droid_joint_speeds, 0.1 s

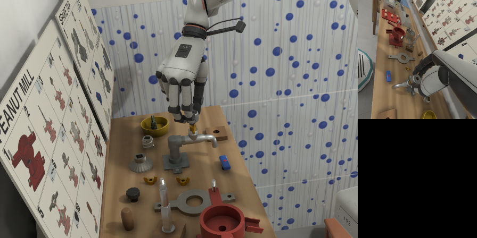R joints 65 30 84 5 98 -149, 393 -437 148, 0 0 -100, 73 69 0, 26, tips 21 43 176, 33 90 178, 9 91 178, -14 60 80, -31 59 72. Torso joints 464. Base. Camera 654 479 668, -21 -85 -49, -96 28 -9

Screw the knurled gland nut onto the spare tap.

[0.00, 0.07, 0.04, 0.05, -0.11, -0.01, 0.92, 0.000, 0.000, 0.000, 0.000, 0.000, 0.000, 0.000, 0.000, 0.000, 0.000, 0.000, 0.000, 0.000, 0.000, 0.000, 0.000, 0.000, 0.000, 0.00]
